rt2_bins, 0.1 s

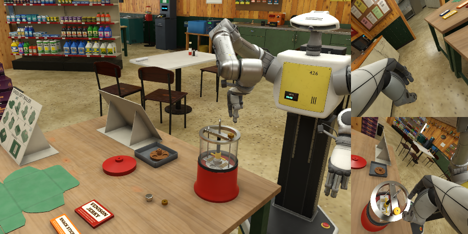R 595 -107 364, 0 0 -100, -72 -70 0, 22, tips 14 24 134, 16 78 135, 7 47 80, -11 43 71. L 599 276 204, 0 0 -100, -99 -17 0, 30, tips 15 -27 134, 25 -73 135, 7 -74 135, -11 -44 71. Base. Camera 1569 411 794, -72 -59 -37, -64 77 0

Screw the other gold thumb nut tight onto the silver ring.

0 128 128 128 128 128 167 202 128 128 128 128 128 128 128 128 128 128 128 128 128 128 128 128 128 128 180 128 128 128 128 128 128 128 128 128 128 128 128 128 128 128
